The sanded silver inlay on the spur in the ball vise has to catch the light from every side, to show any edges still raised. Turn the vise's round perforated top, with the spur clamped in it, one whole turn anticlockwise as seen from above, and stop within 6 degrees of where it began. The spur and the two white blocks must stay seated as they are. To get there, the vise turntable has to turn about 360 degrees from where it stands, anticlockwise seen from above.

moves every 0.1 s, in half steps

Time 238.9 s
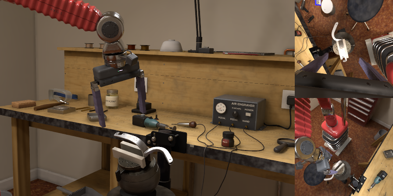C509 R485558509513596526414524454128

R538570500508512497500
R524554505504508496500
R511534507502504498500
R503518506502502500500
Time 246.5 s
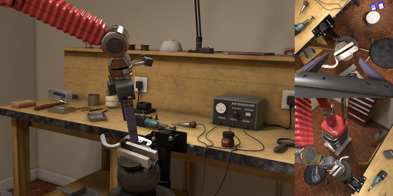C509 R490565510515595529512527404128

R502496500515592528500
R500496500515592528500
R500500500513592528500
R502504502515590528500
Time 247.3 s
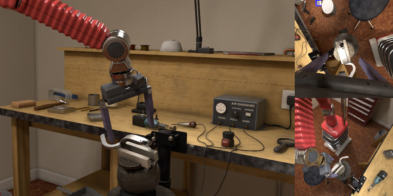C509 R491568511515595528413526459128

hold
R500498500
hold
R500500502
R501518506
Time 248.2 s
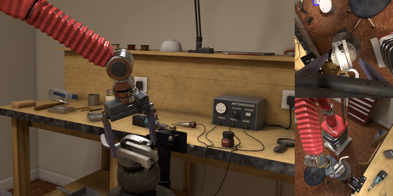C509 R493584515515595528413526459128

R510560519500500500492
R507540513
R503524506
R502510504
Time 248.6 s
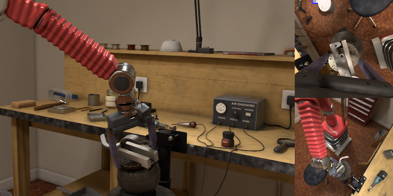C509 R495592518515595528413526459120

R500502502500500498492
hold
R500496500502500500492
hold
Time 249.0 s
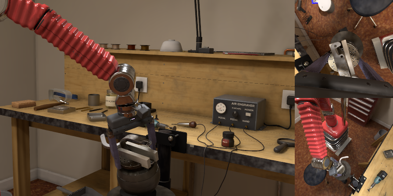C509 R495592518515595528413526459116

R500496500500500500492
hold
hold
R500496500498490496500
R500496500497476492500
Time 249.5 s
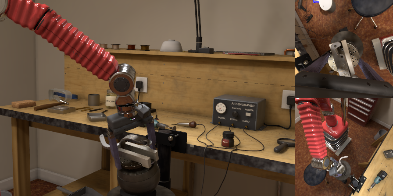C509 R495592518515595528416527454116

R500496500492454485500
R500496500490436479500
R500496500488422477500
R500496500487416474500
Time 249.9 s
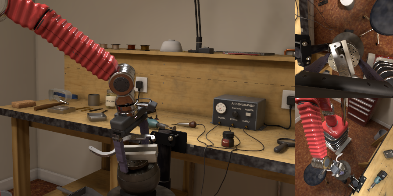C509 R494592518515595528455532417116

R500496500487414472500
R500496500487412472500
R500496500487412472500
R500496500487414472500
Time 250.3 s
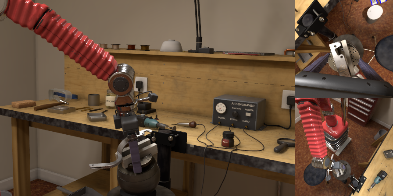C509 R494592518515595528523524406116

R500496500487414474500
R500496500487412474500
R500496500487412474500
R500496502487412474500
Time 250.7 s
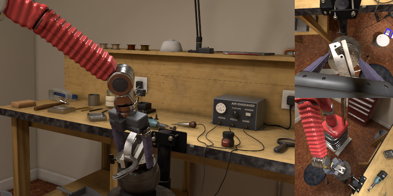C509 R494592518516595528580504441116

R500496502487412474500
R500496502487412474500
R500496502487412474500
R500496502486416476500
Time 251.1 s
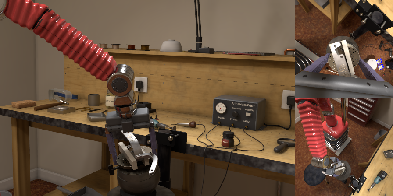C509 R494592517516595528598482504116

R500496502486424478500
R500496502490444485500
R500496502495464491500
R498496502496482496500
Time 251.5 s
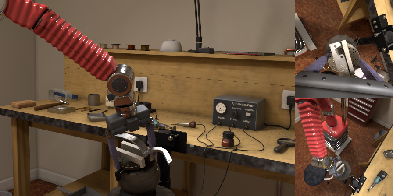C509 R494592517516595528587473541116

hold
hold
R498496502500500502512
hold
hold
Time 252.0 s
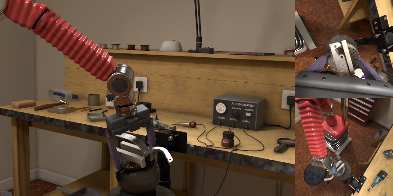C509 R494592517516595528587473542120

hold
hold
R500498500500500500500
R500492498
R496480496
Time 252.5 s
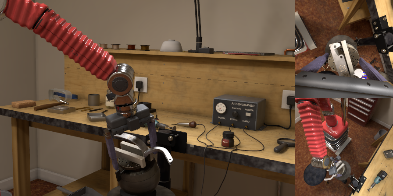C509 R494592517516595528587473542128

R493460489
R488434481
R487412474
R485402472
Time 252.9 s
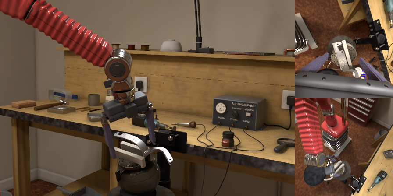C509 R492582514516595528587473542128

R483402472
R483404472
R487416474
R490440483
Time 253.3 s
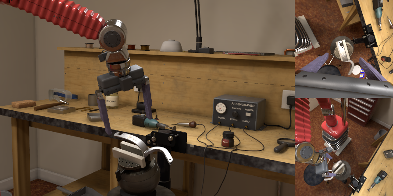C509 R489559508516595528587473542128

R495464491
R498482496
hold
hold
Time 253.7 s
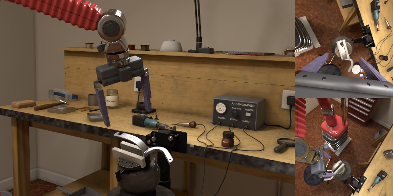C509 R488555506516595528587473542128

hold
hold
hold
hold
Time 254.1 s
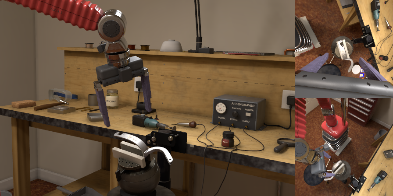C509 R488555506516595528587473542128

hold
hold
hold
hold
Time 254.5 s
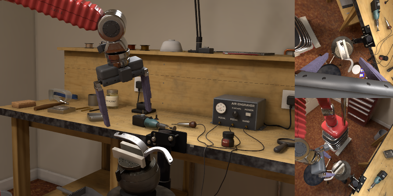C509 R488555506516595528587473542128

done
